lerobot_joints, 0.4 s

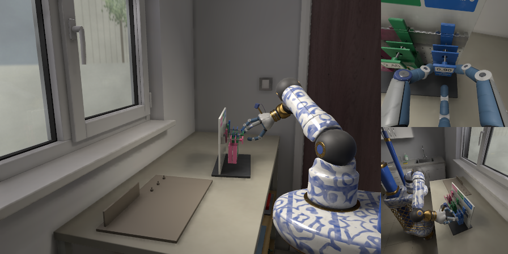R joints 57 60 -38 66 91 88 -2, 411 -542 995, 84 13 -53, -8 -93 -37, 49, tips 0 -31 147, 25 16 147, -32 18 146. Torso joints 528. Base. Camera 174 983 1351, 32 -92 -21, -95 -33 -2
{"j1.pos": 56.9, "j2.pos": 59.5, "j3.pos": -38.2, "j4.pos": 65.9, "j5.pos": 91.0, "j6.pos": 88.5, "j7.pos": -2.5, "grip.pos": 34, "thumb_x.pos": 0.0, "thumb_y.pos": -30.9, "thumb_z.pos": 147.0, "index_x.pos": 24.5, "index_y.pos": 15.7, "index_z.pos": 146.5, "middle_x.pos": -31.9, "middle_y.pos": 18.2, "middle_z.pos": 146.3, "t1.pos": 528.1, "forward.pos": 0.0, "left.pos": 0.0, "turn_left.pos": 0.0}

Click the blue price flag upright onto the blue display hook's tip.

{"j1.pos": 57.0, "j2.pos": 59.4, "j3.pos": -38.2, "j4.pos": 66.2, "j5.pos": 90.9, "j6.pos": 88.6, "j7.pos": -2.6, "grip.pos": 45, "thumb_x.pos": 0.0, "thumb_y.pos": -45.9, "thumb_z.pos": 147.0, "index_x.pos": 36.7, "index_y.pos": 22.8, "index_z.pos": 146.5, "middle_x.pos": -32.0, "middle_y.pos": 18.2, "middle_z.pos": 146.3, "t1.pos": 528.1, "forward.pos": -0.1, "left.pos": -0.1, "turn_left.pos": 0.0}
